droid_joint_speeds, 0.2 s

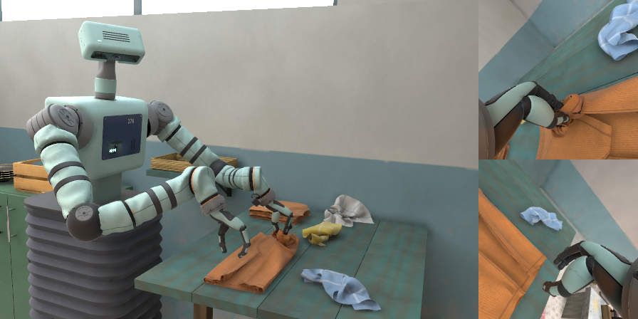R joints 42 28 -36 101 51 -104 82, 534 -118 903, 0 0 -100, 100 0 0, 36, tips 13 15 104, 18 64 105, 3 63 105. L joints 45 28 -39 88 46 -109 107, 569 177 864, 0 0 -100, -88 -48 0, 0, tips 13 -30 105, 18 -42 105, 4 -41 105. Torso joints 282. Base. Camera 985 -1119 1324, -40 90 -16, 91 41 3

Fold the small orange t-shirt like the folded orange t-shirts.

[0.00, 0.00, 0.00, 0.00, 0.00, 0.00, 0.00, 0.56, 0.000, 0.000, 0.000, 0.000, 0.000, 0.000, 0.000, 0.000, 0.000, 0.13, 0.07, 0.04, -0.06, 0.11, 0.13, -0.29, 1.00, 0.000, 0.000, 0.000, 0.000, 0.000, 0.000, 0.000, 0.000, 0.000, 0.000, 0.000, 0.000, 0.00]
